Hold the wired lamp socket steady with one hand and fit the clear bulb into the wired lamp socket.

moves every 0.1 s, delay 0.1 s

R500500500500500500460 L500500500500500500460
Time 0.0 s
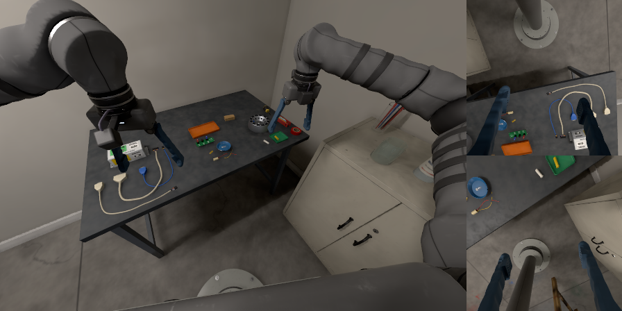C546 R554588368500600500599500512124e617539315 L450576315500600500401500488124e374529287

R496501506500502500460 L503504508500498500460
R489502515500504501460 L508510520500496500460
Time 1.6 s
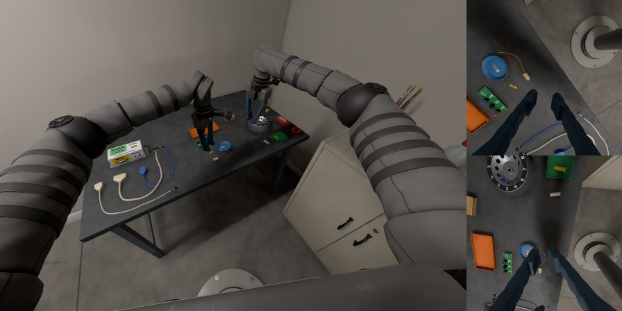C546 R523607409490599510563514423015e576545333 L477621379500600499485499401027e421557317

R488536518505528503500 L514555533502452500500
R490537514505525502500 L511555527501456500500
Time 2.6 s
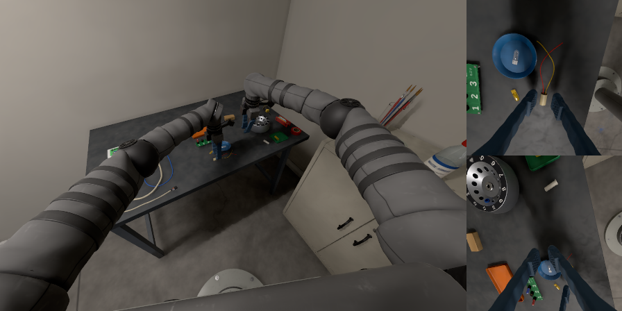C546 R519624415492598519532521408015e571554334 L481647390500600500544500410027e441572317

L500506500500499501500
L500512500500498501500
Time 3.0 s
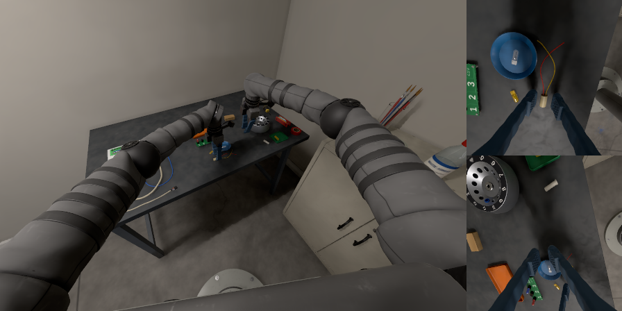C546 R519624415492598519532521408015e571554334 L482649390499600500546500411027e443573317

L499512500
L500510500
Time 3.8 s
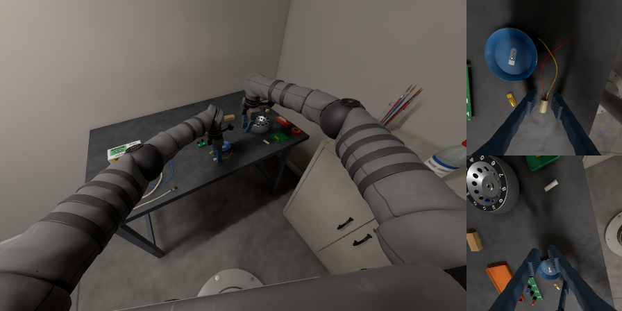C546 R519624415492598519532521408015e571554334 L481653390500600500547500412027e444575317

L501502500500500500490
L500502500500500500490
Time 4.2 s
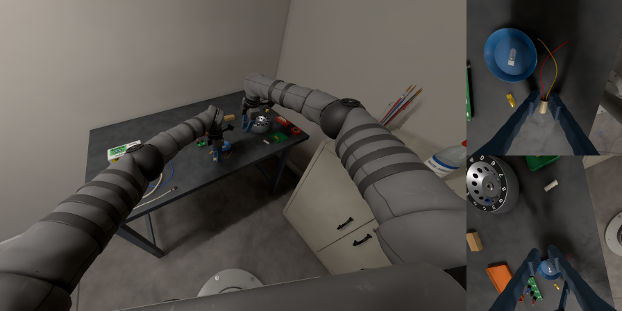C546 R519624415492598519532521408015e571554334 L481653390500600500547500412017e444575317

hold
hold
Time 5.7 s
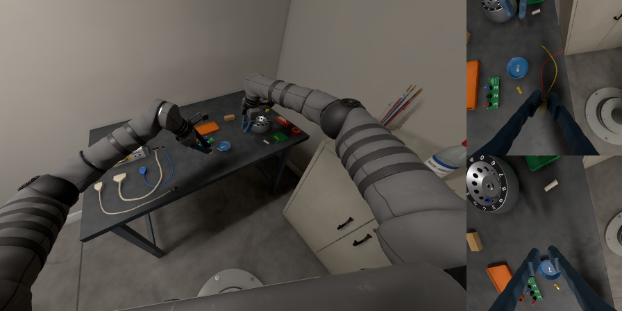C546 R519624415492598519532521408015e571554334 L473616372549581533522525406012e386585292

R490507499 L483454462527520470500
R479516498 L483457462527520470500
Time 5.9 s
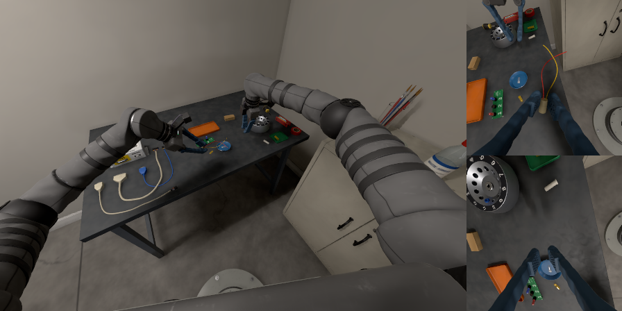C546 R518625415492598519532521408015e571554334 L471608365565566537516536408012e377591280

R463527496 L484460464527520470500
R453536495500499500500 L484462466528520470500e492535442
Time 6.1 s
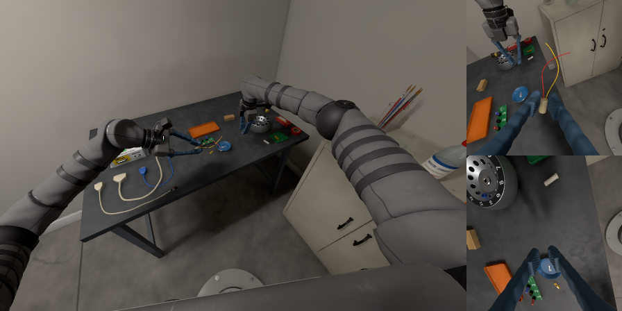C547 R511630416492598519532521408015e564558336 L466603360579549537512547412012e370597270

R448539493 L487468472527519471500e507539456
R449537494500499500500 L489474478525517472500
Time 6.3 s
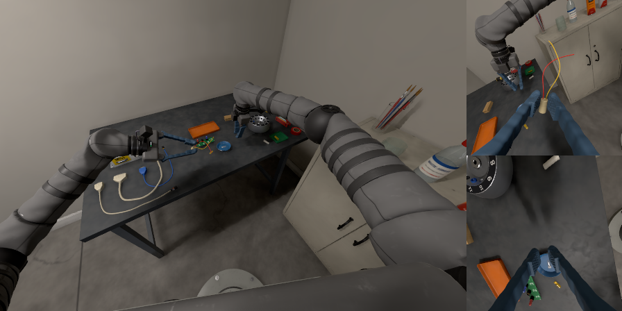C546 R504635414491598519533521408015e558560334 L466596353590529533511558419012e372602260

R458531495 L495484487520514477500
R467524496500499500500 L499492495515510482500
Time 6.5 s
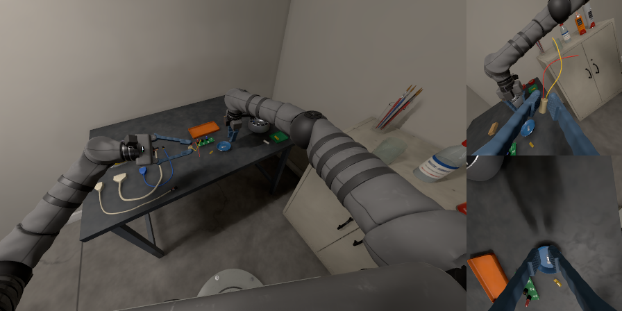C546 R496641413491598518533520408015e548564333 L465593350595512528513566426012e376608257

R480515497 L502497500510506489500
L502499501505503494500
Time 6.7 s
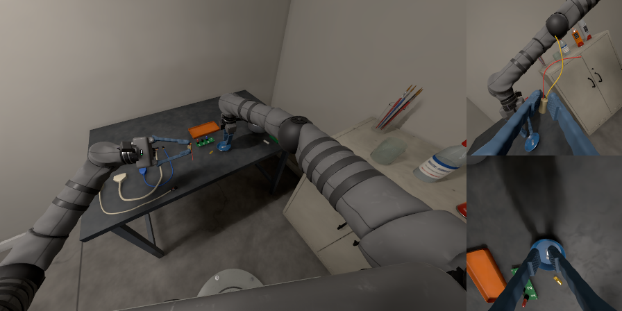C546 R492644412491598518534520408015e542566331 L465592350597503524515570430012e379611257

R496502500
hold
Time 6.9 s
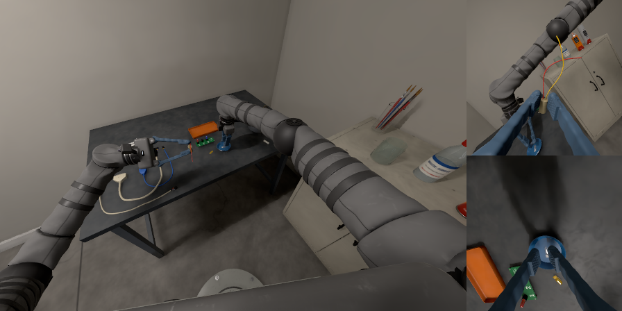C546 R491645412491598518534520408015e541566331 L465592350597500523516571431012e380612257

hold
hold
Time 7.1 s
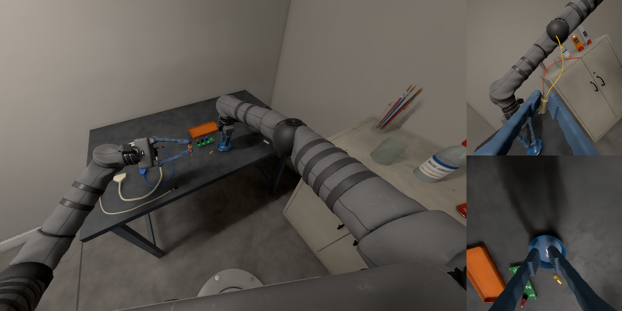C546 R491645412491598519534520408015e541566331 L465592350597500523516571431012e380612257

R501507500501500500500
R501514500501499500500
R501518500
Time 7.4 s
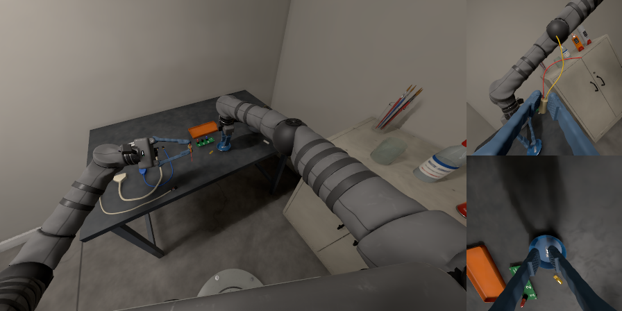C546 R491646412491598519534521408015e541567331 L465592350597500523516571431012e380612257

R500516500
R500512500
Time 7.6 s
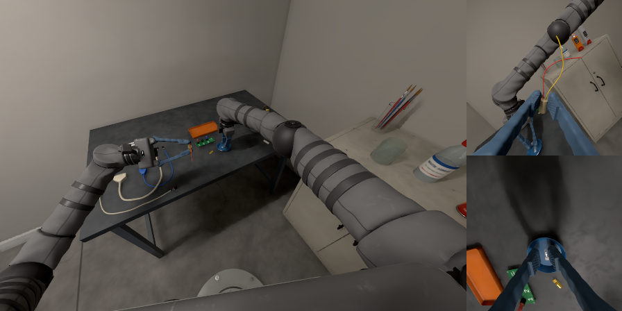C547 R489651414491598519535521409015e538570332 L463594352597500523516571431012e378614259

R500509501
hold
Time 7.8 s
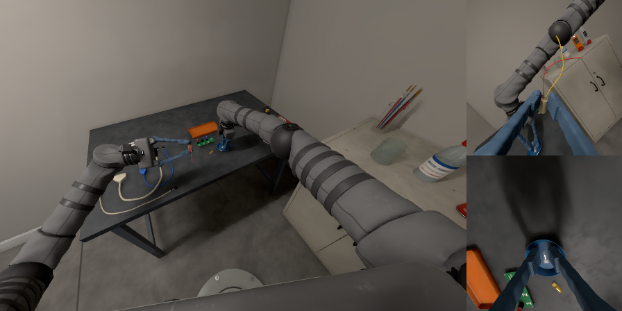C546 R492651412491598519535521409015e539569330 L465592350597500523516571431012e380612257

hold
R500502500
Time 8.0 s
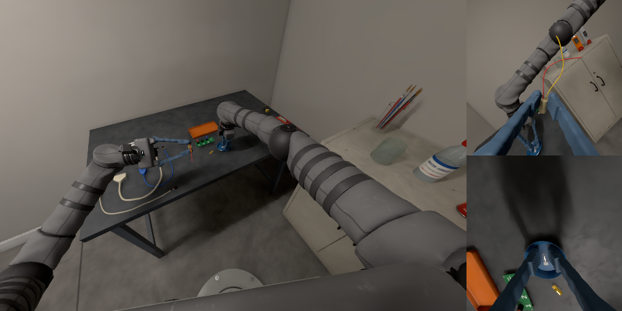C547 R489653414491598519535521409015e536571331 L463594352597500523516571431012e378614259

hold
hold
R501502498499499499500
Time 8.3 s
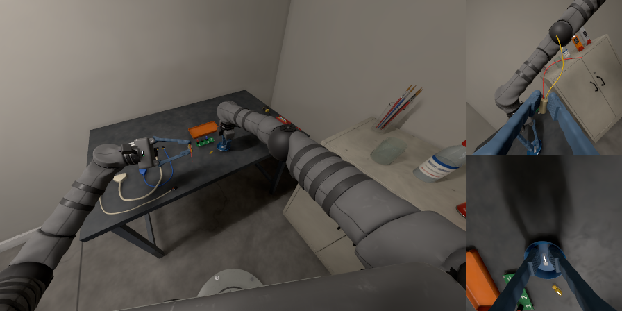C546 R491652412491598519535521409015e538570329 L465592350597500523516571431012e380612257

R501503497498497499500
R502503495
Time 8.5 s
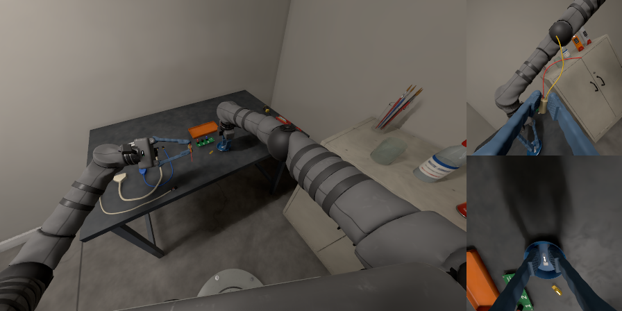C546 R491652412492598518536520409015e537570329 L465592350597500523516571431012e380612257

R503503494497498499500
R504503492497499498500
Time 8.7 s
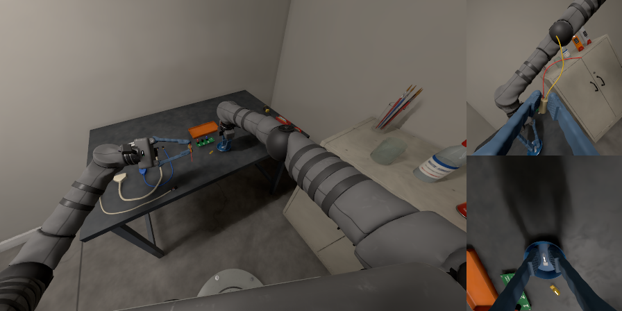C546 R492652411492598517538519409015e538570329 L465592350597500523516571431012e380612257

R504503492497500498500
R505503491497500498500
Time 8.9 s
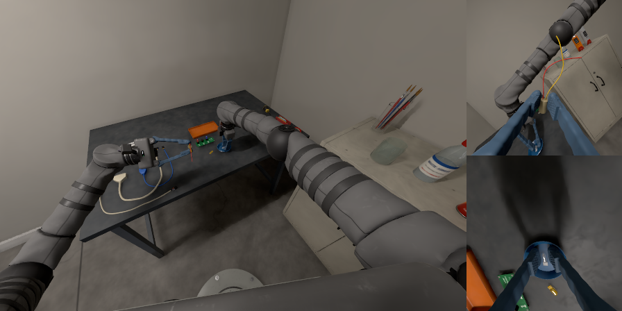C546 R492652410493599515538517409015e538570329 L465592350597500523516571431012e380612257

R505503491496500498500
R505503490496500498500
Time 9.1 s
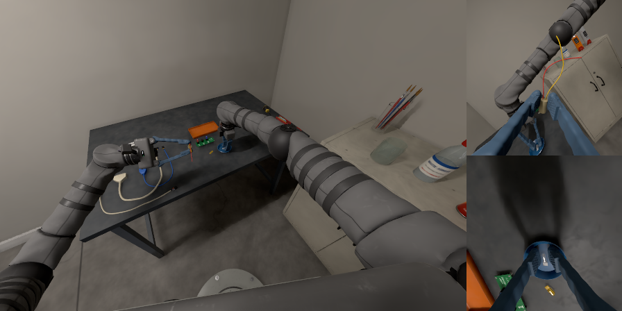C546 R493652409494599514538515409015e539570330 L465592350597500523516571431012e380612257

R505503490496500498500
R505503490496500498500
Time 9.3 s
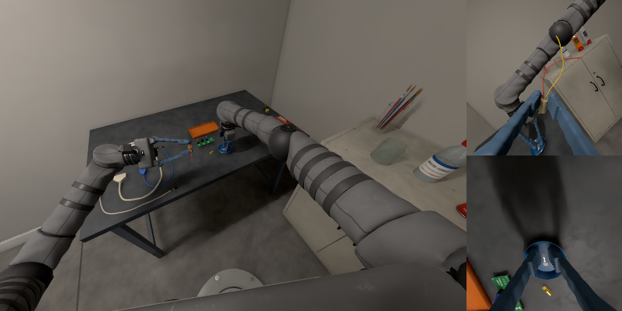C546 R494652407495599512538513408015e539570330 L465592350597500523516571431012e380612257

R505503491496500498500
R504503491
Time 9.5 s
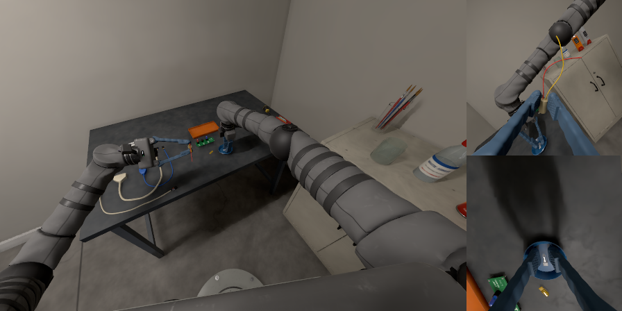C546 R494652406496599509538510408015e539570330 L465592350597500523516571431012e380612257

R504503492497500498500
R503503493497500499500
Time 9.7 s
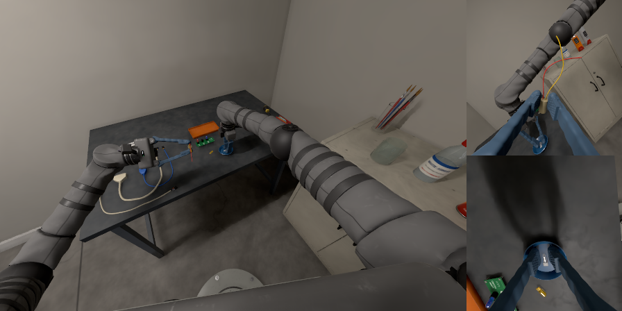C546 R495652405496600508538509408015e541570330 L465592350597500523516571431012e380612257

R503503494497500499500
R502503495
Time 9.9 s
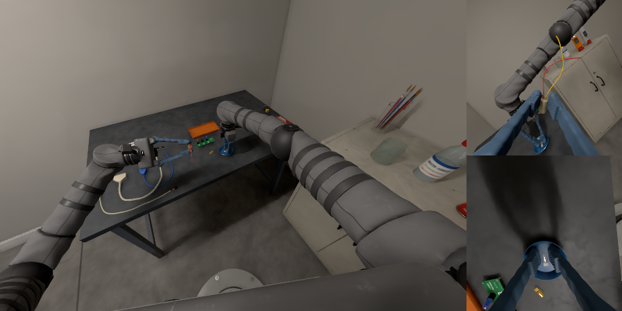C546 R495652404497600506539507408015e540570330 L465592350597500523516571431012e380612257

hold
hold
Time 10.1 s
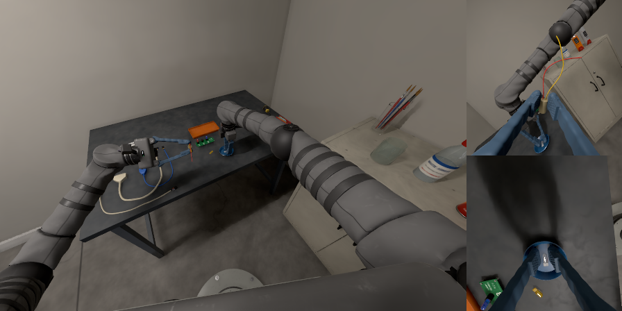C546 R495652403497600506539506408015e540570330 L465592350597500523516571431012e380612257

hold
R501502499500500499485
hold
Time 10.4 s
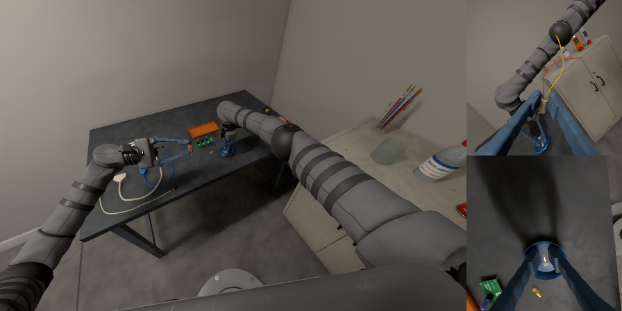C546 R495652403497600506539506408015e540570330 L465592350597500523516571431012e380612257

hold
hold
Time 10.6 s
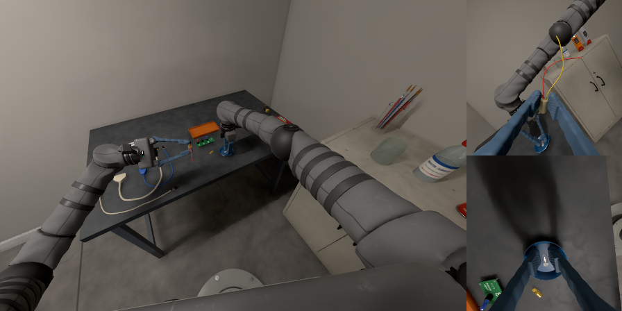C546 R496652403498600506539506408009e540570330 L465592350597500523516571431012e380612257

hold
R500502500
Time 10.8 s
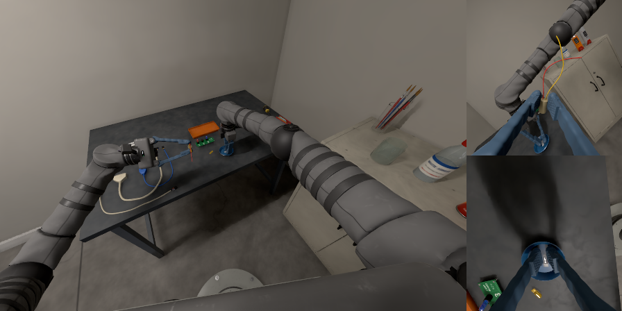C546 R496652403498600506539506408008e540570330 L465592350597500523516571431012e380612257

hold
hold
R499487498500500502500
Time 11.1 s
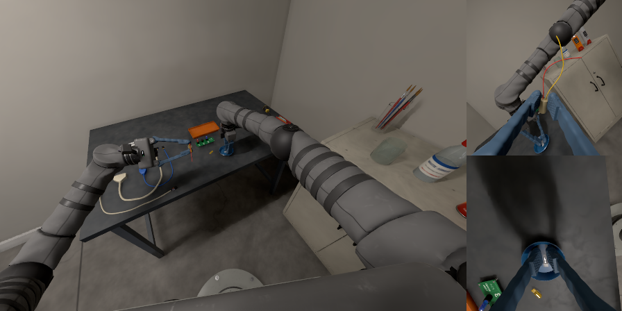C546 R496652403498600506539506408008e540570330 L465592350597500523516571431012e380612257

R496472496500499505500e534483510
R492458491501498513500
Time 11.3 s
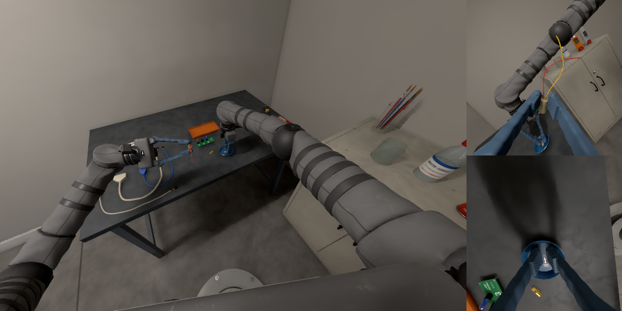C546 R495649402496600506539507408008e545568331 L465592350597500523516571431012e380612257

R487452484502496521500
R482452477503494530500
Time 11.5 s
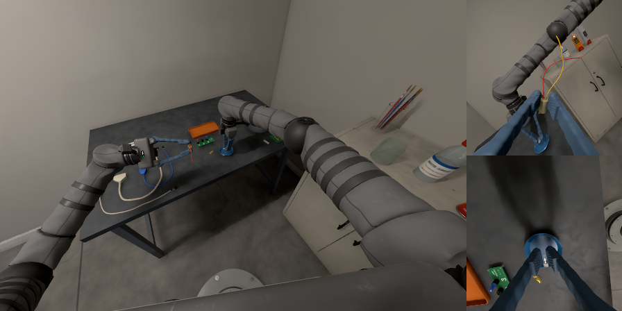C546 R493642401487599508539512409008e556564333 L465592350597500523516571431012e380612257

R478452472503492536500
R475456468504491539500
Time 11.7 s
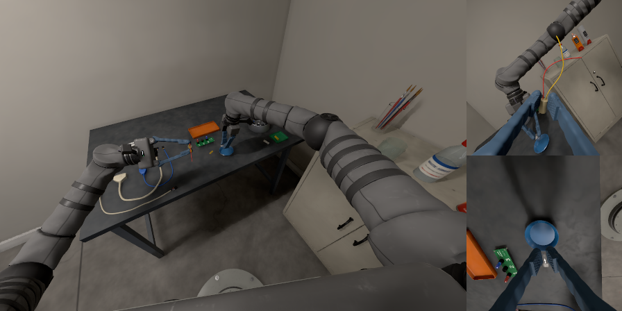C547 R487636398468594509540522411008e569566334 L463594352597500523516571431012e378614259

R473459466504491541500
R472462465505491542500
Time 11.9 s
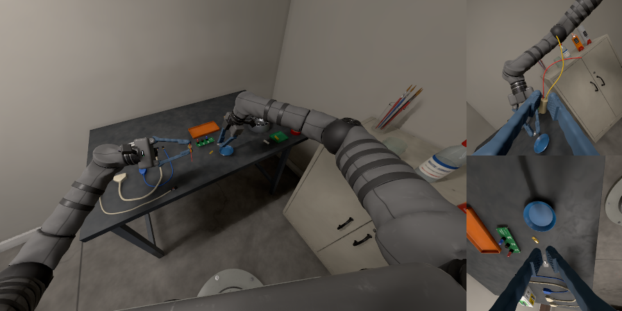C547 R483629392447585509538533414008e580570331 L463594352597500523516571431012e378614259

R472464465505491542500
R472466465505491542500
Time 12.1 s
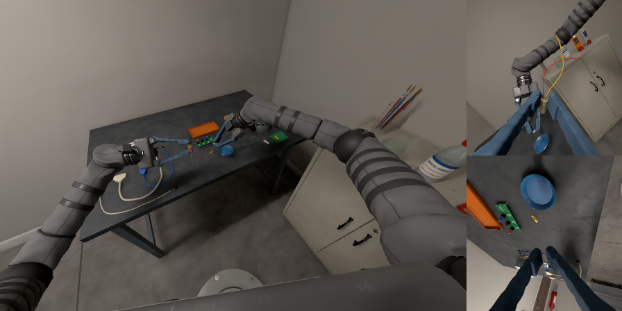C546 R480621384429570508534544417008e590576326 L465592350597500523516571431012e380612257

R473468464505491542500
R473470464505491542500
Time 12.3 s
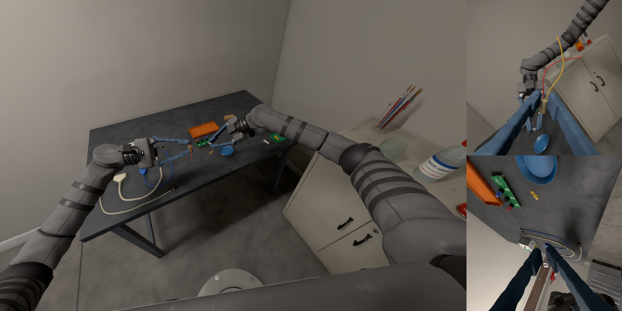C547 R473617380414551506527553420008e592587322 L463594352597500523516571431012e378614259

R474472464505491542500
R474473465505492541500
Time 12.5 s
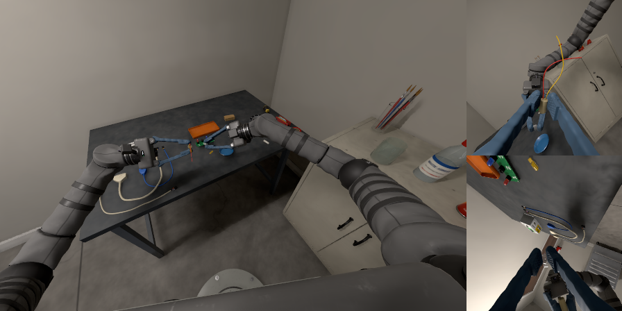C547 R468613374405530502518561423008e592599316 L463594352597500523516571431012e378614259

R476475467505493539500
R480479472504495533500
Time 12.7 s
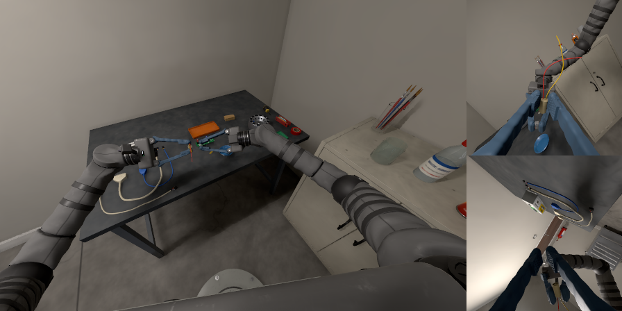C547 R464608368400508497507566425008e587610309 L463594352597500523516571431012e378614259

R483483478503496525500
R488488485502498516500
